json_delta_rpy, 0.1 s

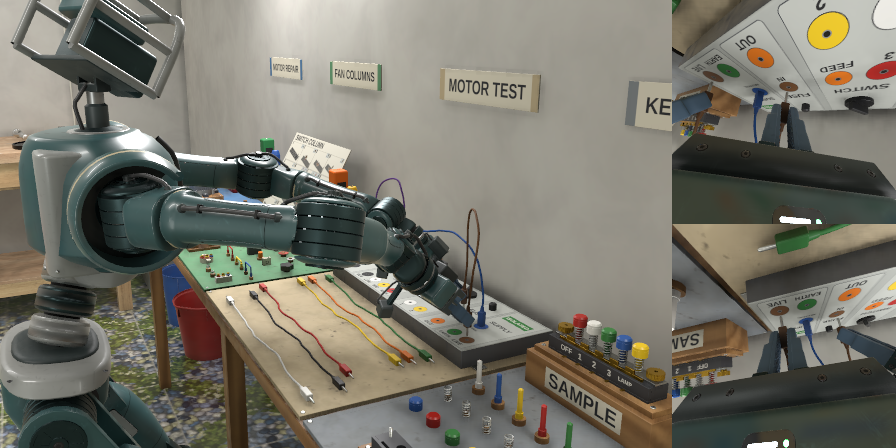R 599 -260 83, 71 1 -70, -1 100 0, 11. L 659 -155 83, 55 -45 -70, 65 76 1, 11. Base. Camera -63 -1224 572, 38 89 -26, 92 -40 -1

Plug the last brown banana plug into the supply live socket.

{"right": {"position": {"x": 0.0, "y": 0.0, "z": -2.8}, "grip": 0.00}, "left": {"position": {"x": 0.1, "y": 0.1, "z": -3.1}, "grip": 0.00}}
